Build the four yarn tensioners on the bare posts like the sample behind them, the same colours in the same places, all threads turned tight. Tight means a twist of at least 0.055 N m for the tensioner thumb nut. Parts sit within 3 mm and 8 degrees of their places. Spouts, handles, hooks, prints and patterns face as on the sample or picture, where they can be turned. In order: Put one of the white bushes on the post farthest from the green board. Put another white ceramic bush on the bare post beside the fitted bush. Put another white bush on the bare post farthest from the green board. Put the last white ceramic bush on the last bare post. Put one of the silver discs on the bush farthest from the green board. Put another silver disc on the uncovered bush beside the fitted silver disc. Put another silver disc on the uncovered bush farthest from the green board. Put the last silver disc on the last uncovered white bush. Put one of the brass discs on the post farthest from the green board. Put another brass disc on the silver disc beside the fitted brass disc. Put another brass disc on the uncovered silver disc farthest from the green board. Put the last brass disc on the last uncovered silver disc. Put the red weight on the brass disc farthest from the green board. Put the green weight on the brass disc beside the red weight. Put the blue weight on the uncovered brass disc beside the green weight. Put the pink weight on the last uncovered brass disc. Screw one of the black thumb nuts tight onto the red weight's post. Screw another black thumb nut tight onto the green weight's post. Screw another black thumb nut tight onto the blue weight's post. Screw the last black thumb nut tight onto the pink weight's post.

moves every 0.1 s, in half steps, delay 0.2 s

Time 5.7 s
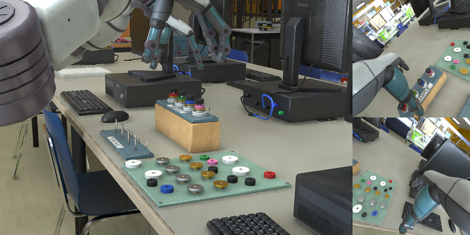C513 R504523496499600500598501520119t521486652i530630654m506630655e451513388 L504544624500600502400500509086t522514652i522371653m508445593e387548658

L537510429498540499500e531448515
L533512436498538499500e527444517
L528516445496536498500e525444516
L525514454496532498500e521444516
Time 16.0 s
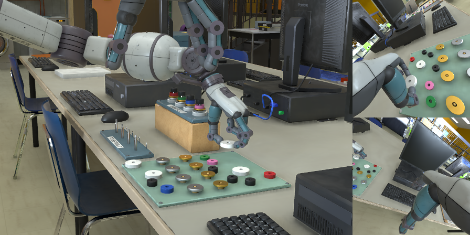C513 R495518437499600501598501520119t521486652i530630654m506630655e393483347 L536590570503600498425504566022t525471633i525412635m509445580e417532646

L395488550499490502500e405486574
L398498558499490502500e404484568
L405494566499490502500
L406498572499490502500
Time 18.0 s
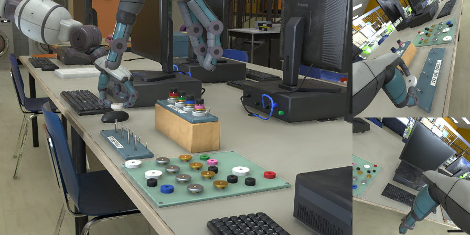C513 R495518437499600501598501520119t521486652i530630654m506630655e393483347 L455580639504600499407504536022t525471633i525412635m509445580e326491685

hold
hold
hold
L500512500
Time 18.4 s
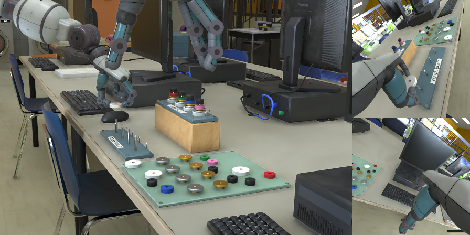C513 R495518437499600501598501520119t521486652i530630654m506630655e393483347 L454580640503600499406503535022t525471633i525412635m509445580e325490685

L498524499
L499534497
L499534497
L499528497
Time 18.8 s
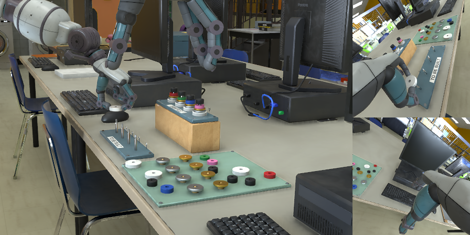C513 R495518437499600501598501520119t521486652i530630654m506630655e393483347 L453585640503600499406503535022t525471633i525412635m509445580e326491685

L500522500
L500518500
L500518500
L500518500
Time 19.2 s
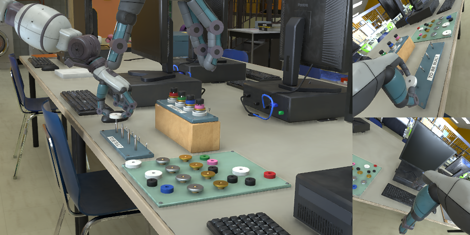C513 R495518437499600501598501520119t521486652i530630654m506630655e393483347 L453590640503600499406503535022t525471633i525412635m509445580e328493685

L500522500
L500532500
L500542500t499498500i500505498
L500540500
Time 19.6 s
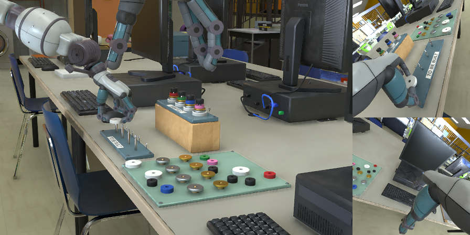C513 R495518437499600501598501520119t521486652i530630654m506630655e393483347 L453595640503600499406503535022t525471633i525412635m509445580e329496685

L499532502
L500516500
L498506499
hold
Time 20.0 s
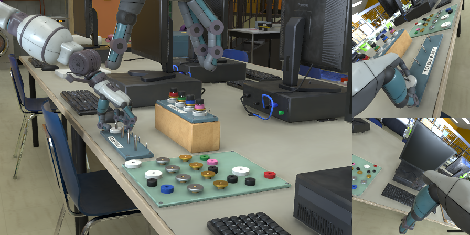C513 R495518437499600501598501520119t521486652i530630654m506630655e393483347 L453602640503600499406503535022t524472633i525413635m509445580e331499685

hold
Li501503499
L500498500t500499500i500501500
Lt500501500i500499500
L500494500
L500486500t500501500i500499500
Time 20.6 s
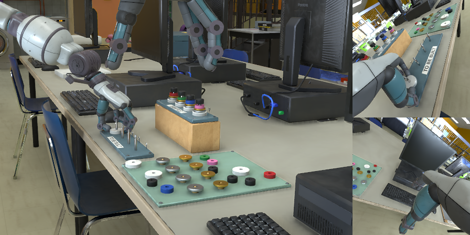C513 R495518437499600501598501520119t521486652i530630654m506630655e393483347 L453601640503600499406503535023t524472634i525412635m509445580e331498685

L500474500t500502500
L500456500t500504500i499497500
L501440498t500504501i499496501m500501505
L506426481m500501508
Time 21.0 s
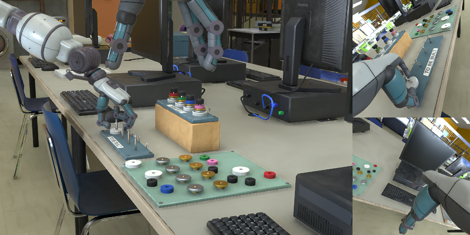C513 R495518437499600501598501520119t521486652i530630654m506630655e393483347 L453598639503600499406503535025t524474634i525411635m509445580e330497685

L512424457m500501509
L520450426m499500507
L525482404m499499505e547532501
L530502391e564548499
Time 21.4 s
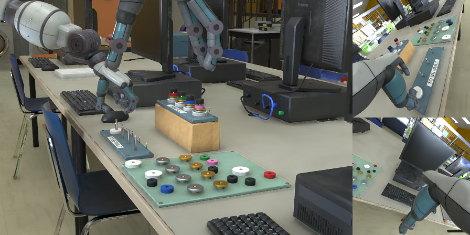C513 R495518437499600501598501520119t521486652i530630654m506630655e393483347 L455583634504600499406504535030t524477634i524407636m509446588e328493685

L532504392e569558494
L528508390498498499500m500500501e572564489
L527508392
L528506390
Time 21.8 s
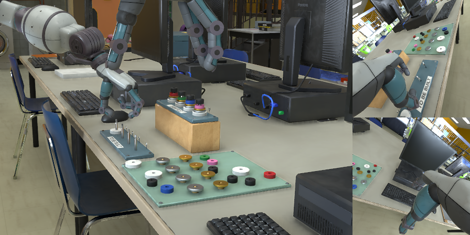C513 R495518437499600501598501520119t521486652i530630654m506630655e393484347 L461583611503600499406503535030t524477635i524407636m508445592e340503685

L528506390500498500500
L528506390
L527508392
L527512392e589568453
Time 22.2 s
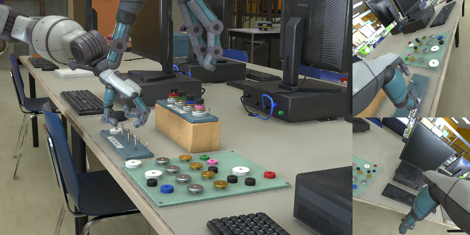C513 R495518437499600500598501520119t521486652i530630654m506630655e393484347 L466584588503600499406503533030t524477635i524407636m508446593e357517681

L527520396e587564449
L523530417501498498500e567556452
L515540440
L507538467
